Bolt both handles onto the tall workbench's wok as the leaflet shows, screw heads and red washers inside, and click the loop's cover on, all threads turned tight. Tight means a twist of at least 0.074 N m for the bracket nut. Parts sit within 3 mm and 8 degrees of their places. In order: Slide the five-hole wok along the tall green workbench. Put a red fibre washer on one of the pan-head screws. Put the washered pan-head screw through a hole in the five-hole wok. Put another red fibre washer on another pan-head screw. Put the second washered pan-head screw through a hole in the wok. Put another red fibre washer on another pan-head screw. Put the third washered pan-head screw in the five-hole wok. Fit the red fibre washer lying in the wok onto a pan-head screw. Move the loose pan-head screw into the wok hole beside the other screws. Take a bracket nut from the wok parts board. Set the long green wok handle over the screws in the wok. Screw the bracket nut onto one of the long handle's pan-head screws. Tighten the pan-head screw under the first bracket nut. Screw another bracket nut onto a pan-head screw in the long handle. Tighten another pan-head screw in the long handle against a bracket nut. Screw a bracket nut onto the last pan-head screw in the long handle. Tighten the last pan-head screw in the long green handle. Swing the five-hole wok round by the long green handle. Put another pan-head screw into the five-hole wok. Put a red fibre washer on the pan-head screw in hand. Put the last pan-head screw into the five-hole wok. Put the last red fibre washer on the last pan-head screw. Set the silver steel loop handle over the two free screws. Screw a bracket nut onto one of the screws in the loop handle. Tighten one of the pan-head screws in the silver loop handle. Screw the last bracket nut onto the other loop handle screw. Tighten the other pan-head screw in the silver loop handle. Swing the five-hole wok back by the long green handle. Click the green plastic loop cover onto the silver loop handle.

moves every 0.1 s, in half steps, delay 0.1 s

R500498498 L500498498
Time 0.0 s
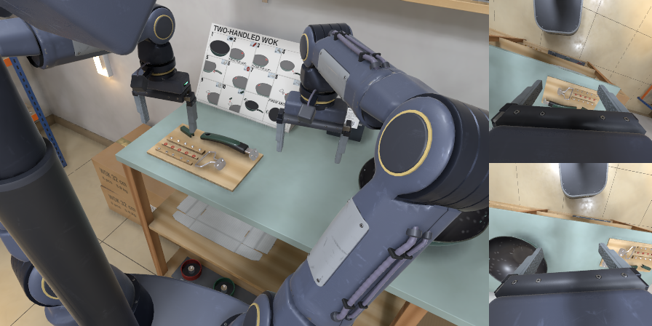C542 R529615385500600500405500530110e540548308 L453614410500600500405500530110e401547351

B497496495
B491486484
B482473469
B474461456
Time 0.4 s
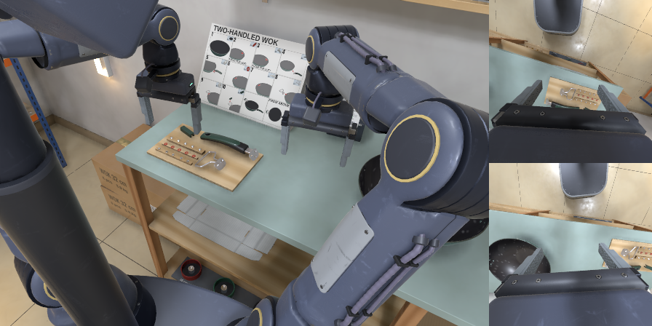C542 R533615380500600499405501532110e542548304 L457615408500600500405500533110e404547350

B468454448
B468454447
R496500501 B471458451
B478468462
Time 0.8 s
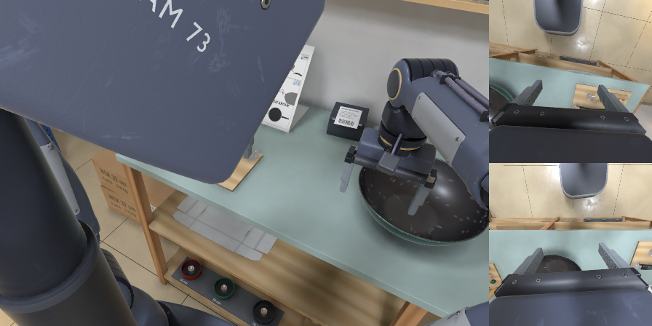C542 R559615349500600500411500546110e555548276 L488614387500600500411500546110e424547340

B487481477
L493502505
hold
hold
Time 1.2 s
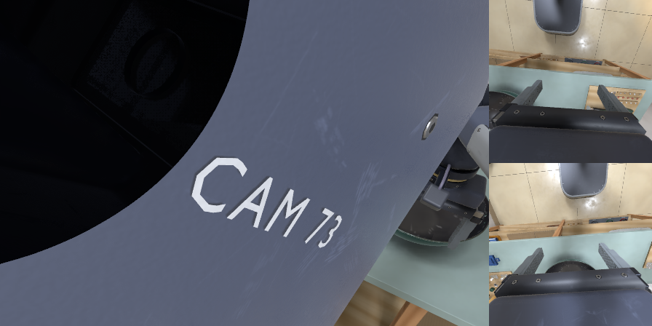C542 R566615338500600500414500551110e559548260 L497614380500600500414500551110e434547335

hold
hold
hold
hold
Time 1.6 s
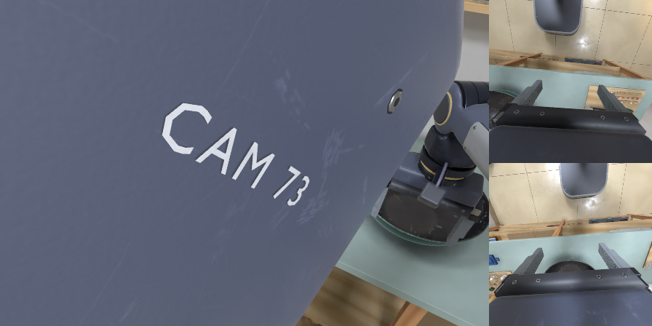C542 R566615338500600500414500551110e559548260 L497614380500600500414500551110e434547335

R522512508504506499460 L527514503502492498460
R548528520506514499460 L556528508503484495460
R576544529508520501460 L586544513505476493460
R584550536510522500500 L597548517506472491460
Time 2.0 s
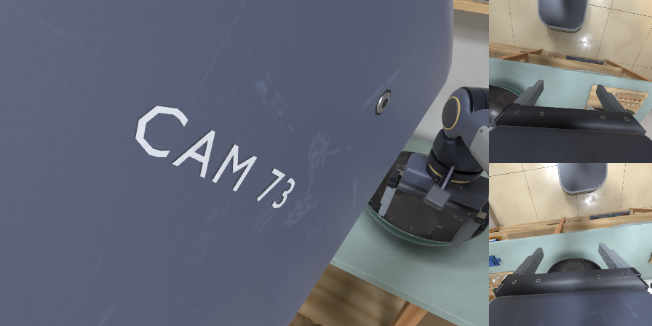C542 R572619341500600502417499556110e560549262 L505618381502600501410501545098e438547337

R588552535512524500460 L602552516508470490460
R588550535514524499460 L605552518508470488468
R590550537514524499465 L605552518506468489500
R592552538512524500500 L605552518506468489500
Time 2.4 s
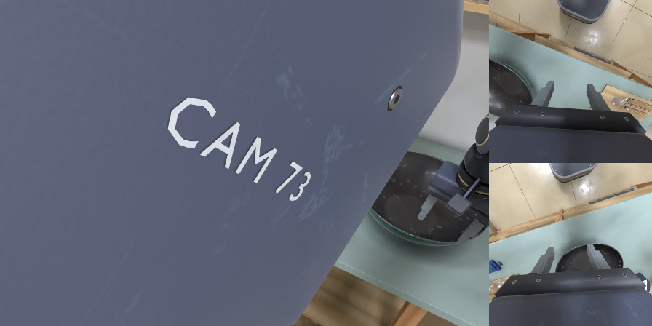C542 R591630349500599510428493569057e566552269 L526630386507599507403505525058e454550343

R590552537513524502500 L603552518506470487500
R590552537513524502500 L605552518506470487500
R590550537513524502500 L603550518504470487500
R588550539513524502500 L603550518504470487500
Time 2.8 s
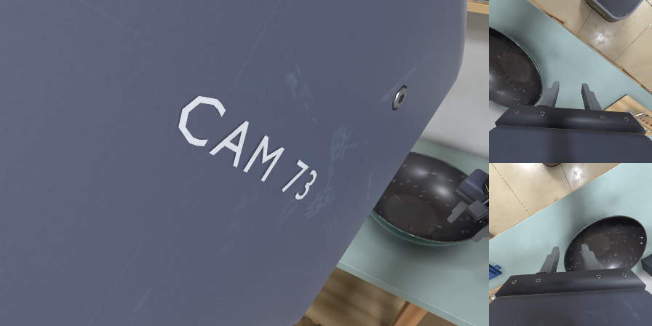C542 R610641357501598518441486579044e574558279 L548641390512598512401512503044e472558347

R590550537513524504500 L603552520503470485500
R582546536513522504500 L597550519503472485500
R564536527511516502500 L576538515504478487500
R542524519506512501500 L552526509503484491500
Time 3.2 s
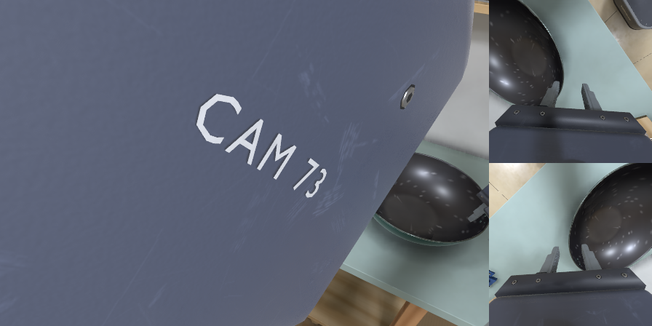C542 R628651365501597525455478586044e583569287 L569651394518597517404521484044e490569348

R518508509504506499500 L525510506501492494500
R505502503
hold
hold
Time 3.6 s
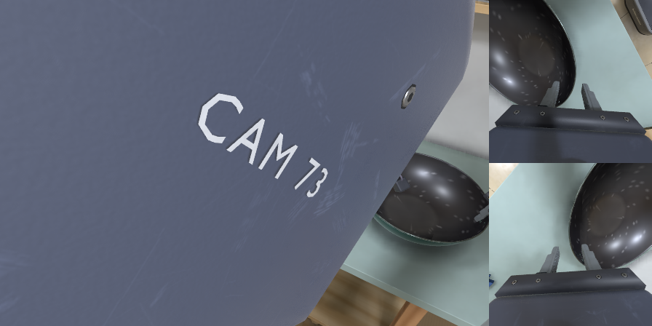C542 R632654367502596528458476587044e586574290 L574654395520596519405524479044e495574348

L498498498
hold
R494496499 L496496499
R494494499 L496496499
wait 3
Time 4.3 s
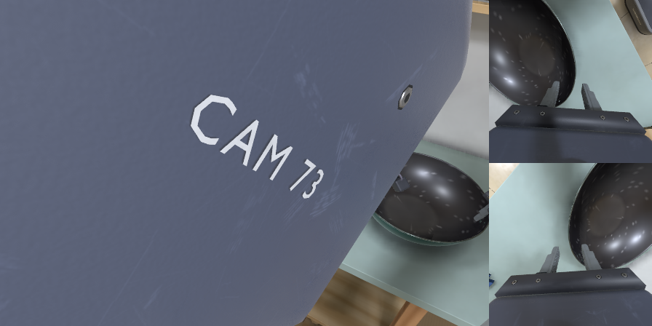C542 R632654367502596528458476587044e585573290 L574654395520596519405524479044e495574348

R492512501 L498512498
R489524504 L498526500
R487536508 L498538502
R488540510 L501540504
R487538508 L502538502
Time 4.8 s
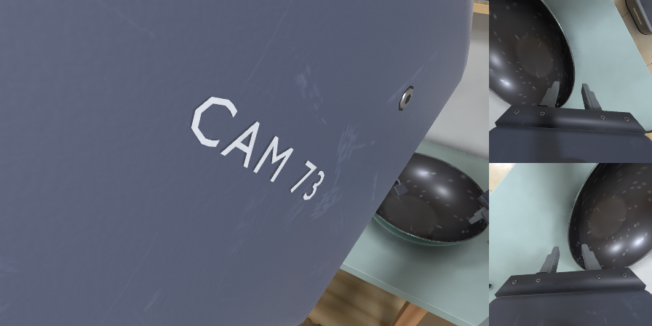C542 R630658367502596528458476587044e586574291 L574658395520596519405524479044e496576349

R491532506 L504532501
R493524505 L504522499
R496516503 L502514500
hold
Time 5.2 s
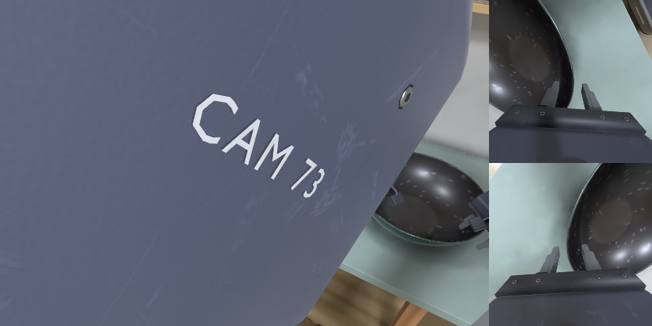C542 R629665369502596528458476587044e587577293 L575665395520596519405524479044e499579350

R498500498
hold
hold
R496498501500500500494 L498500498500500500494
hold
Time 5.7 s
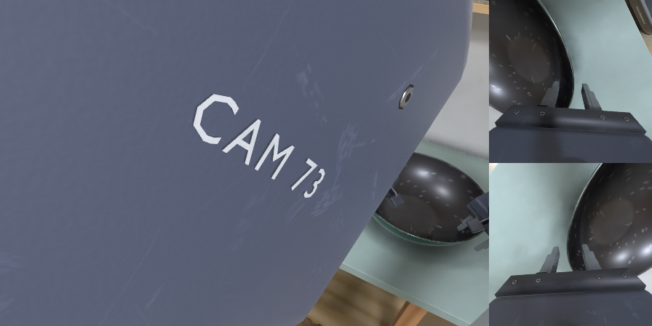C542 R629666369502596528458476587044e587577294 L575666395520596519405524479044e499580350

hold
R498496498500500500494
hold
R498498498500500500494 L496498499500500500494
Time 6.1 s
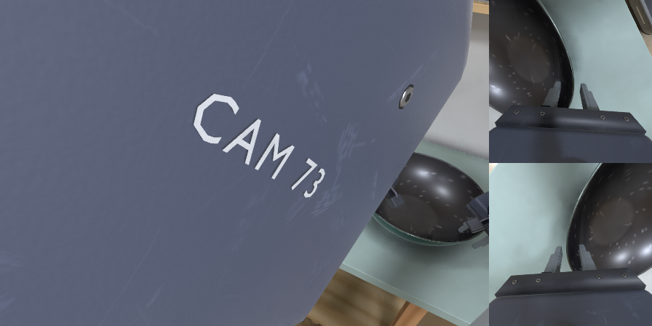C542 R629666369502596528458476587033e587578294 L575666395520596519405524479038e499580350

hold
R498498498500500500494 L498498500500500500494
L498498500
R498498498500500500494 L498498498500500500494
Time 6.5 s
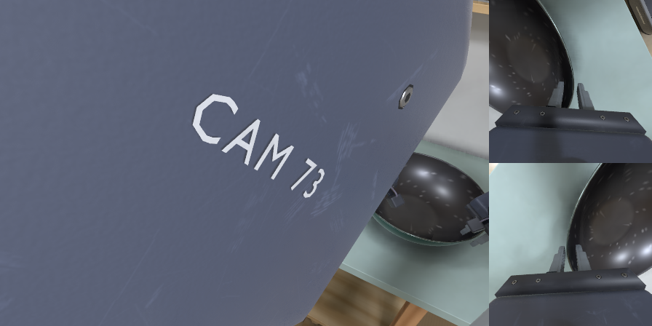C542 R629666369502596527458476587021e587578294 L575666395520596519405524479026e499580350

hold
R498498500500500500495 L498498498500500500494
hold
R496496501500500500497 L496498501500500500495
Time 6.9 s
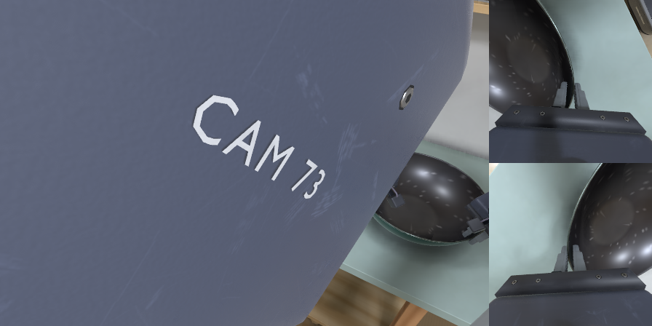C542 R629666369502596527458476587010e587578294 L575666395520596519405524479014e499580350

hold
R494498501500500500497 L498498498500500498497
L500498498
R494500499500498498500 L500498498
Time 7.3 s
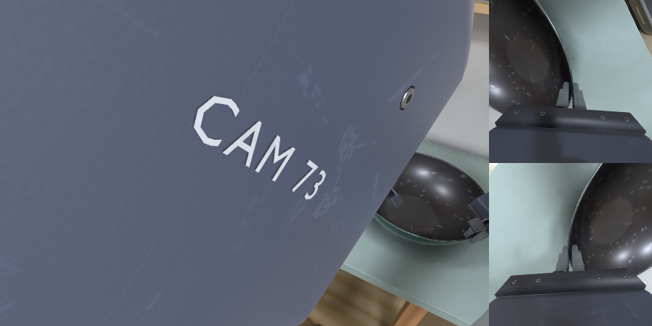C542 R629666369502596528459475588006e587578293 L575666395521596519405524479007e499580350

R494500499500498498504
hold
hold
R494498501495496497500
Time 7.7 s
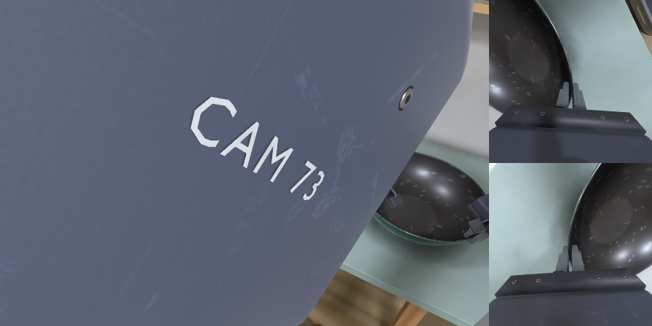C542 R629666369501596529460474588005e587578293 L575666395521596519406525478007e499580350

hold
hold
hold
R490498500 L496498499
R484498499498498498500 L492498501500502502500
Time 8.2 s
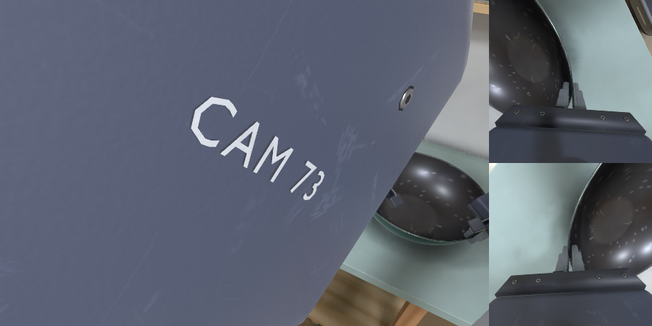C542 R629666369502596528459475588006e587578293 L575666395521596519406525478007e499580350

R475498498498500498500 L482498503500504502500
R465498498498502498500 L474498505500506502500
R457498498498504498500 L467498506500506502500
R449498497498504498500 L461498509500508502500
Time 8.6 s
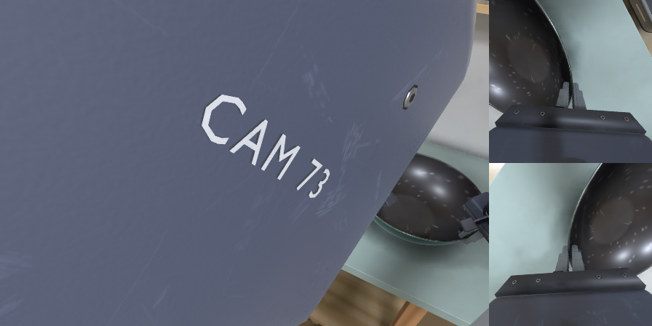C542 R625666369503596528462475589006e586575293 L572666396522596519405525481007e497578351

R442496496498506498500 L455496510498510502500
R435496498498506500500 L449498511498510502500
R428498497498508500500 L444498514500512502500
R422500496498510500500 L442498515500512502500
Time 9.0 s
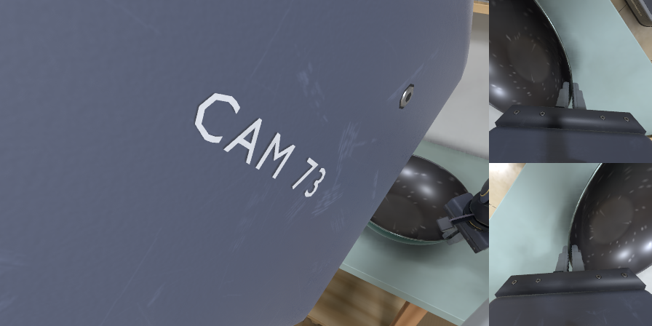C542 R614666368505596529468474591006e580570292 L563666399523596517404525487007e490574354

R418498496496510501500 L438498517500512502500
R412498498496510501500 L434498518501514504500
R408498498496510501500 L433498520501516504500
R406498497498512500500e455476508 L431498521498516502500
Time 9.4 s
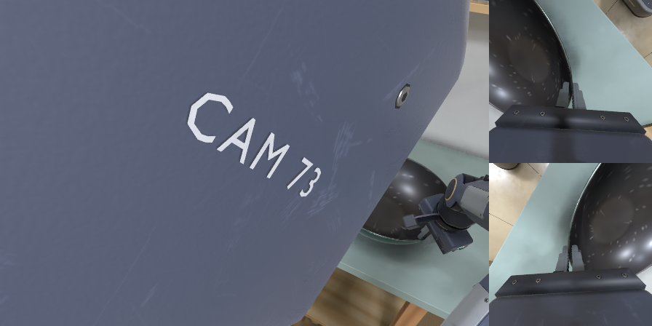C542 R599666367508596528477475594006e572563293 L550666403524596515403525497007e481569357

R404498497498512500500 L431498521500516502500
R400498498498512500500 L429498521501516504500
R400498500496512501500 L431498521501516504500
R400498500496512501500 L431498521500516502500
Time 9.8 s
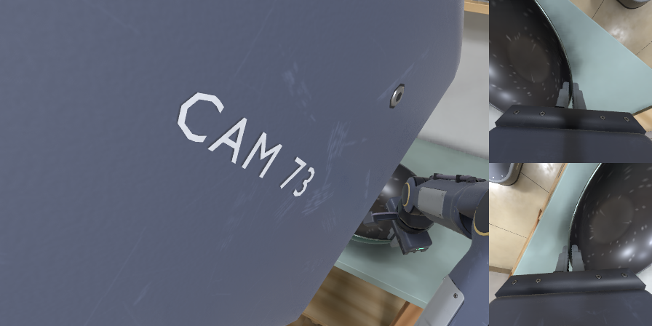C542 R581666367511596527487475596006e561558294 L536666407526596512403525507007e469567361

R398498500498512500500 L431500521500518502500
R401498502498512500500 L432500518500516502500
R403500501498512502500 L434500518500516502500
R405500503498512502500 L436498518500516502500
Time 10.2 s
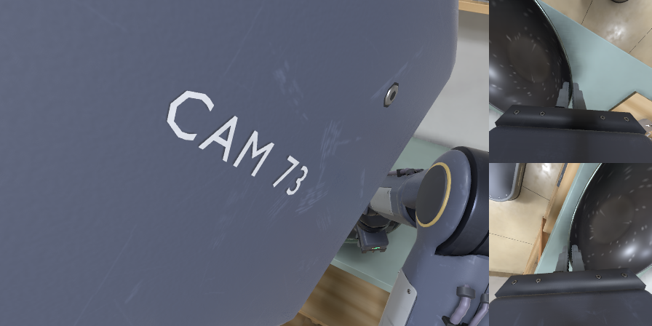C542 R562666367514596525498475597006e547554297 L522666412527596509405525518007e458566365

R409498502498512500500 L440498517501516504500
R411498502498512500500 L442498517501516504500
R415498503498510502500 L446498514500514502500
R419498504498510502500 L450500513502514502500
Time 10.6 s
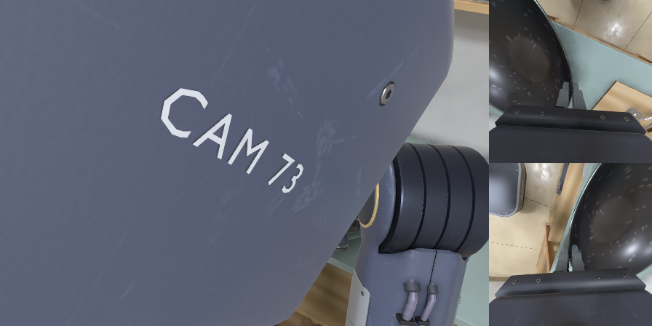C542 R544666367517596524508475596006e534553299 L510666416528596506407525528007e448566367

R425498503498508502500 L455500512502512502500
R430498505498506500500 L457500510500512502500
R440498503498506500500 L463498507500512502500
R446498504498506502500 L469498506501510504500
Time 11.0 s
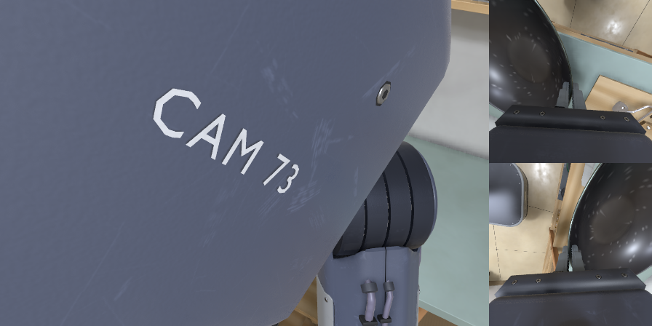C542 R531666367519596522516475596006e522554299 L500666419529596504410526535007e441566368

R456498504500504502500 L474498505501508504500
R464498502500502502500 L480498502500506502500
R472498503 L488500500500504502500
R480498502498500502500 L493498497500504502500
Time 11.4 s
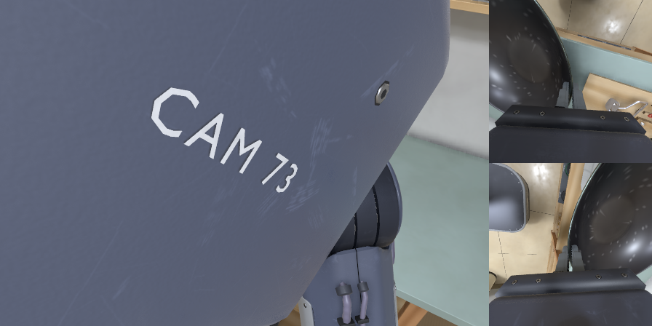C542 R523666368519596521520475595005e516555299 L495666421529596503412525539007e438567368

L499498496
hold
hold
R494498501500496500527 L501498494501502504527
hold
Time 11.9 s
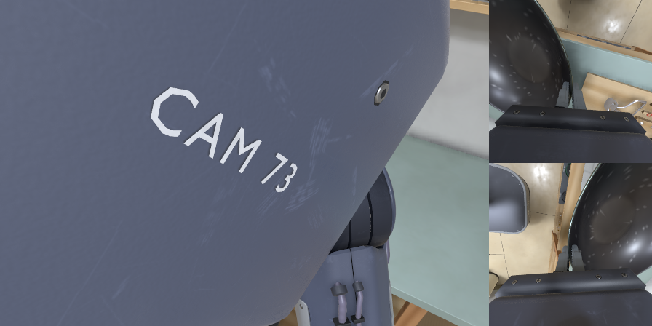C542 R522666368519596521522475594006e514555300 L494666422529596503412525540007e437567368

R494498501498496502500
R500498498
hold
L502498500500500500500
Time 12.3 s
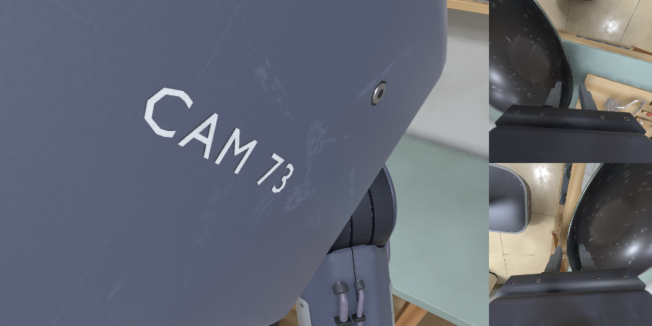C542 R521666368518596520520476595033e515555300 L494666421528596503412524541034e437567368

hold
hold
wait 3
R503500495 L503498495
hold
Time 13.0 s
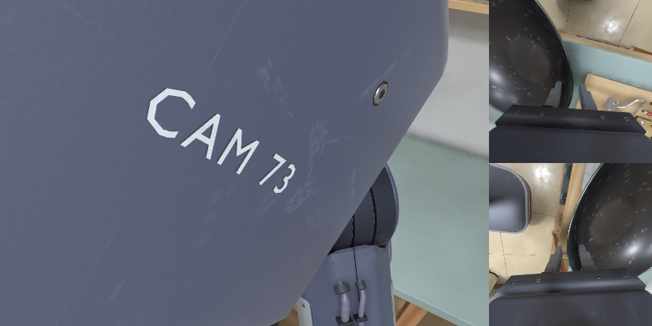C542 R521666368518596520520476595033e515555300 L494666421528596502412524541034e438567368

hold
R502498498
hold
R502496498 L500496498
R501482494e510492490 L498482498
R498464488e514484477 L492464501
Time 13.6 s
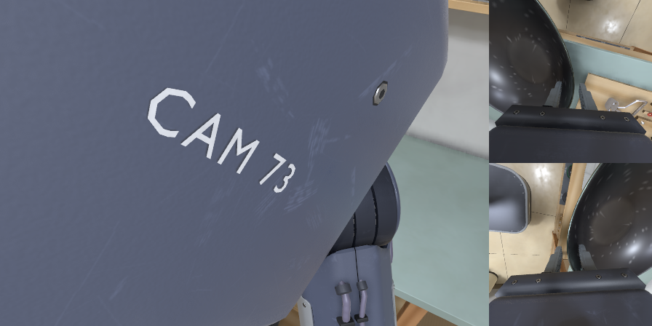C542 R522666368518596520520476595033e515555300 L495666421528596502412524541034e438567368

R497448484e516478465 L491446504
R497440482 L487438504
R498448486 L489446504
R498460488 L492460501
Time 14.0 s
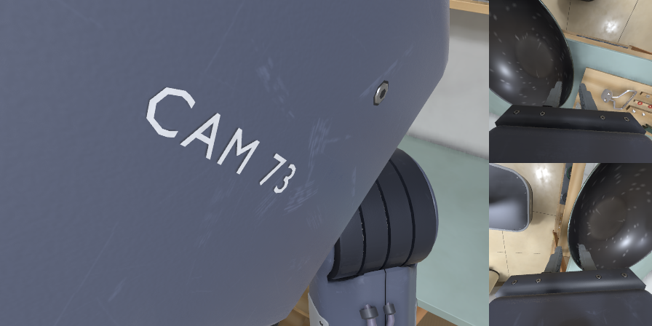C542 R521655365518596521520476595033e518551293 L492655422528596503412524541034e436564364

R501478494 L498480498
R501492496 L500492498
hold
hold
hold
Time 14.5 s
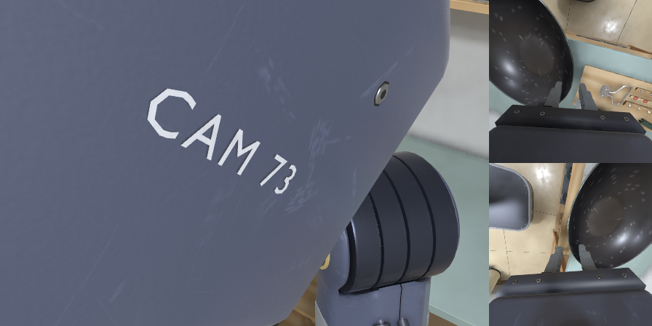C542 R521652365518596520520476595033e520549290 L491652423528596502412524541034e435562363

B502505500
B506514499
B512526499
B517537499
B521547499
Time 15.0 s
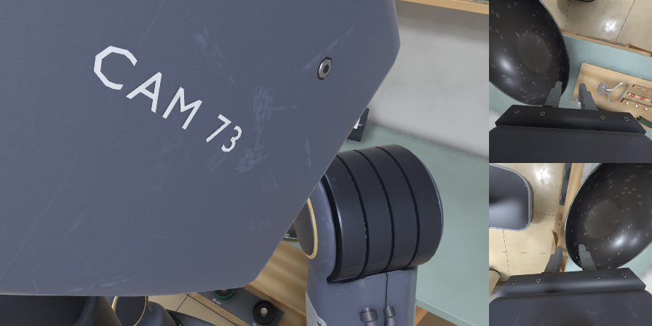C542 R518652368518596521520476595033e517549294 L489652427528596503412524541034e432562367

B523553499
B526559499
B528562499
B528562498
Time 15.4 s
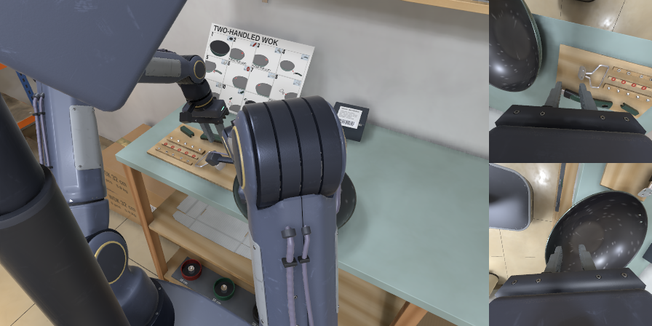C542 R505652388518596520520476595033e503549313 L476652446528596502412524541034e418562386

B527561498
B526559498
B523553499
B519544500
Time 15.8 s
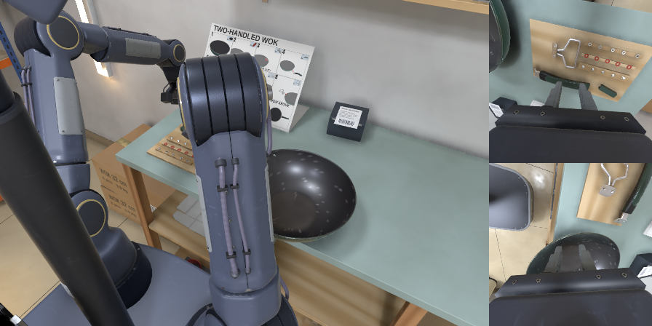C542 R489652410519596520521476595033e488549335 L461652468528596502412524542034e403562409

B516535500
B511524499
B505512499
hold
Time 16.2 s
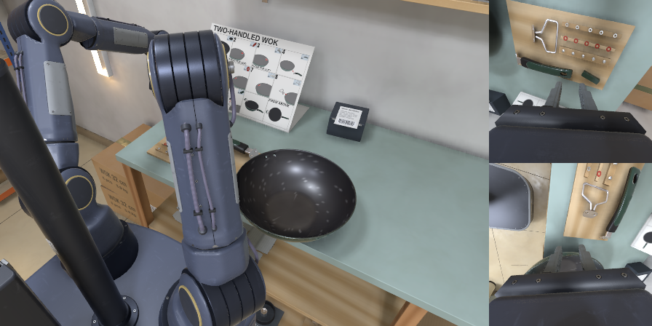C542 R480652424519596520521476595033e478549348 L451652482528596502412525542034e394562422

hold
hold
hold
hold
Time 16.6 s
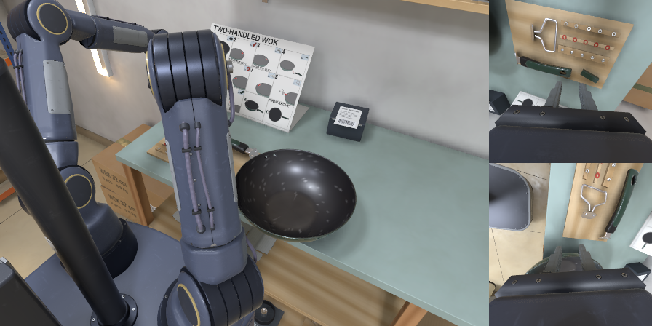C542 R480652424519596520521476595033e478549349 L451652482528596502412524542034e393562423

hold
hold
R488504514497484496484 L486500499507514505483
R477508533495466493500 L470504501516530507500
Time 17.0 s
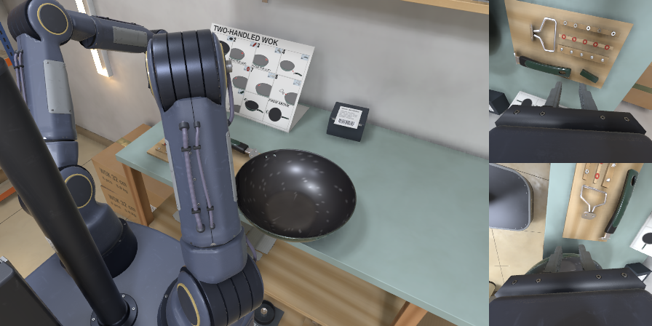C542 R480652424519596520521476595033e478549349 L451652482528596502413524542034e393562423

R466514549494452491500 L456506506520544511500
R463514555494444489500 L452506505523550514500
R458516562494440489500 L448506505524554518500
R458516562494438487500 L448506503524556518500
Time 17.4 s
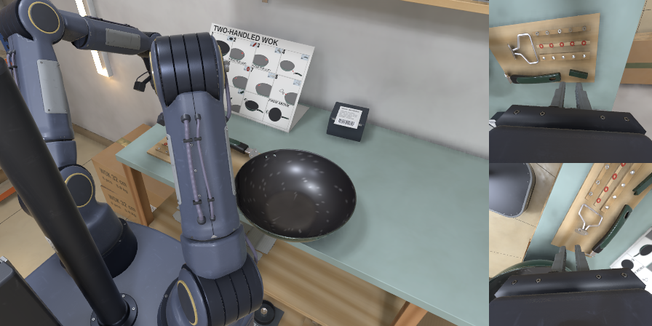C542 R472655435518596522484481597017e476553357 L442653484521597509430509570016e390561421

R458516560494440487500 L448508503520554519500
R458516560494440487500 L448506505520554521500
R458518560494440487500 L446506506518554523500
R460518558494440487500 L448506505518554523500
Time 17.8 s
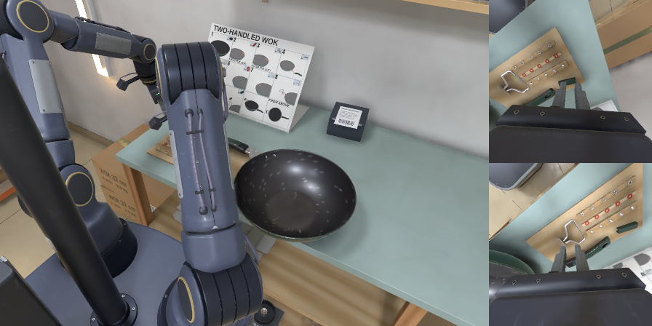C542 R463659448517596524444489582017e475561368 L431655485512598516462489592017e386560419

R459520556494442487500 L446506506516556523500
R466526551496450489500 L448506503514556524500
R478544534497466492500 L446506504513554526500
R489558516499482496500 L448506505513554528500
